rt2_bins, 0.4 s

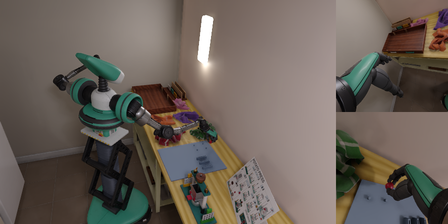R 517 -614 891, 0 0 -100, 55 -83 0, 15, tips 15 31 124, 24 60 126, 6 61 125, -9 41 57, -21 40 52. L 394 314 1250, 0 0 -100, -100 0 0, 96, tips 15 12 123, 21 -106 124, 4 -106 125, -13 -107 122, -28 -104 102. Base. Camera -960 -1010 2044, 75 41 -52, 50 -86 4

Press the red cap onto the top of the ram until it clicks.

0 70 114 166 128 128 128 254 128 128 128 128 127 127 128 128 128 128 130 127 128 129 127 128 128 128 128 128 128 0 128 128 128 128 128 128 128 128 128 128 128 128 128 128 128 128 128 128
